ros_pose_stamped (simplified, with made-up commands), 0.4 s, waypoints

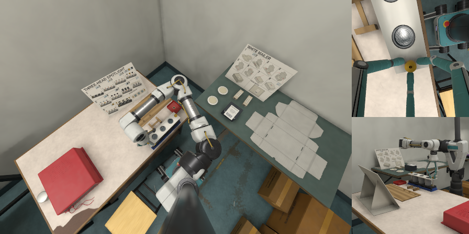R 367 3 125, 0 0 -100, -75 67 0, 28, tips 0 -20 199, 18 11 199, -17 10 199. Base. Camera 131 -44 987, 25 -25 -93, -70 -71 0
pose: {position: {x: 0.3673, y: 0.0034, z: 0.1248}, orientation: {x: 0.409, y: -0.913, z: -0.001, w: 0.001}}
gripper: {position: 0.0281}
thumb: {thumb_x: 0.0000, thumb_y: -0.0205, thumb_z: 0.1990}
index: {index_x: 0.0177, index_y: 0.0111, index_z: 0.1989}
middle: {middle_x: -0.0174, middle_y: 0.0100, middle_z: 0.1995}
base: {forward: 0.0000, left: 0.0000, turn_left: 0.000}

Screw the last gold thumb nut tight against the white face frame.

pose: {position: {x: 0.3672, y: 0.0035, z: 0.1249}, orientation: {x: 0.830, y: -0.557, z: -0.001, w: 0.002}}
gripper: {position: 0.0307}
thumb: {thumb_x: 0.0000, thumb_y: -0.0215, thumb_z: 0.1990}
index: {index_x: 0.0182, index_y: 0.0106, index_z: 0.1989}
middle: {middle_x: -0.0186, middle_y: 0.0106, middle_z: 0.1994}
